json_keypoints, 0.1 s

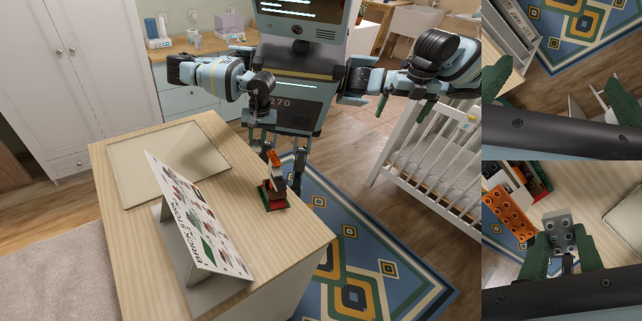R 432 -90 1062, 0 -1 -100, 18 -98 1, 31. L 338 339 1185, 0 0 -100, 0 100 0, 110. Base. Camera 1100 17 1583, -72 -18 -67, -25 97 2
{"right": {"points": [431.6, -89.2, 1182.1, 426.8, -65.1, 1061.9, 436.2, -114.7, 1062.2]}, "left": {"points": [338.1, 339.6, 1305.5, 338.2, 404.5, 1185.4, 338.2, 274.5, 1185.5]}, "base": [0.0, 0.0, 0.000]}

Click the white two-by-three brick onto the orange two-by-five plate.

{"right": {"points": [444.2, -45.1, 1195.6, 441.0, -35.4, 1075.6, 448.5, -54.0, 1075.6]}, "left": {"points": [338.3, 339.9, 1305.4, 338.4, 404.7, 1185.3, 338.4, 274.7, 1185.6]}}
